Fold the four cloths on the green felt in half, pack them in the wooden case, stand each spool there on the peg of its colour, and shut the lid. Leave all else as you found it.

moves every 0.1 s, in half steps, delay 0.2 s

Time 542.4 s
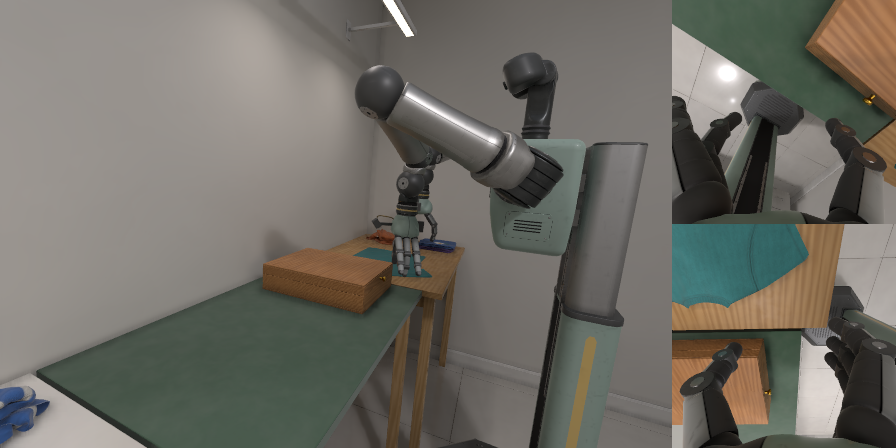C510 R587558566500600501591500459099t500440645i523558647m500557647r477558647e647463601 L549564476496600500497500600099t500560645i523397629m500443647r477397629e519460419

done
